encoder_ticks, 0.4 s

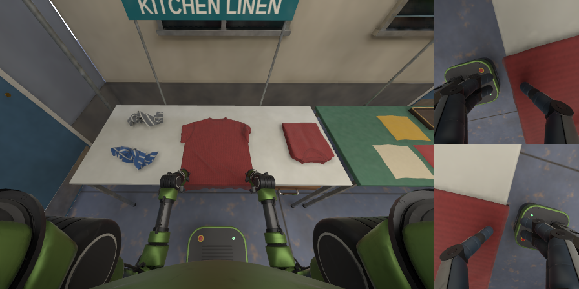R joints -1 -19 112 12 -54 157, 409 -203 808, 2 -5 -100, -94 -33 0, 45, tips 0 -32 145, 12 31 146, -12 30 146. L joints -2 -18 111 12 -54 157, 411 197 808, 1 5 -100, 94 -35 0, 45, tips 0 31 145, 12 -31 146, -12 -31 146. Torso joints 677. Base. Head 0 55. Camera 104 0 1672, 57 0 -82, 0 -100 0
2034,1832,3318,2180,1434,3835,45,0,-32,145,12,31,146,-12,30,146,2023,1838,3315,2180,1428,3838,45,0,31,145,12,-31,146,-12,-31,146,677,0,0,2048,2048,2674

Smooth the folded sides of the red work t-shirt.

2034,1833,3323,2180,1429,3836,45,0,-32,145,12,31,146,-12,31,146,2023,1839,3320,2179,1423,3839,45,0,31,145,12,-31,147,-12,-31,146,677,0,0,2048,2048,2672
